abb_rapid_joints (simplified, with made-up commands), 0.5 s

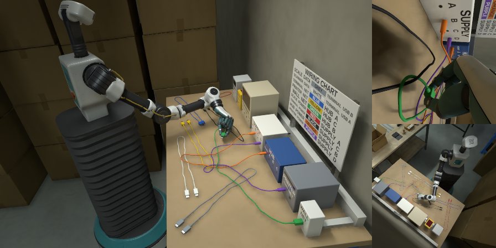R joints 39 6 51 -51 -98 37, 484 -434 888, -62 -36 -70, 50 -87 0, 3, tips 16 35 124, 17 61 126, 6 45 63, -10 42 56, -22 41 51. Torso joints 370. Base. Camera -225 -1278 1658, 43 73 -53, 82 -56 -10
MoveAbsJ [39.1,6.4,51.4,-50.7,-97.5,36.5], v10, fine, tool0;
g_MoveTo 3.0;
Set_thumb [15.8,34.9,124.2];
Set_index [16.9,61.2,126.4];
Set_middle [6.1,44.6,63.2];
Set_ring [-9.7,41.7,56.2];
Set_little [-21.8,41.4,51.1];
Set_torso [370.2];
Set_base [0.0,0.0,0.0];

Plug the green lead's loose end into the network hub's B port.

MoveAbsJ [24.5,7.7,79.7,-45.4,-81.4,8.7], v300, fine, tool0;
g_MoveTo 0.0;
Set_thumb [17.7,53.5,117.3];
Set_index [19.3,40.0,118.3];
Set_middle [6.1,44.8,63.1];
Set_ring [-10.8,43.7,55.2];
Set_little [-21.4,41.5,50.9];
Set_base [0.0,-0.1,0.0];
